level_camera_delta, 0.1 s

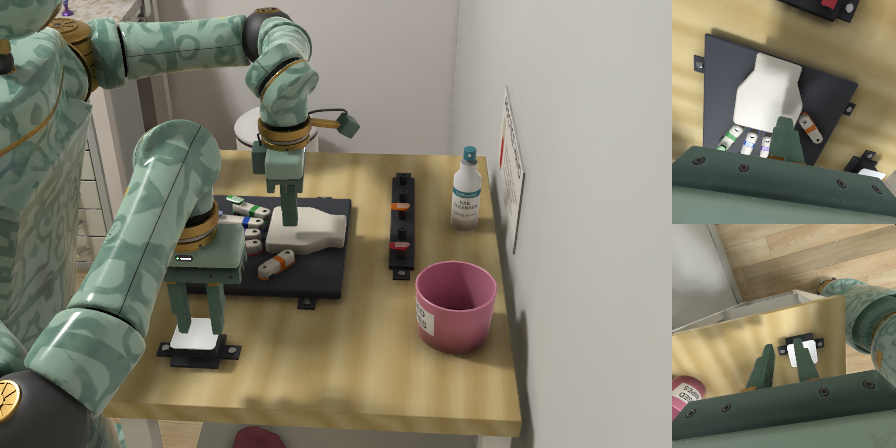R -162 623 717, 1 100 1, -100 1 8, 27. L -75 657 976, 0 100 0, -2 0 -100, 0. Base. Camera 725, -1 57 82, 100 2 0

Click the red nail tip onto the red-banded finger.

R500501500500500500500 L557501490500502499528 B500500500
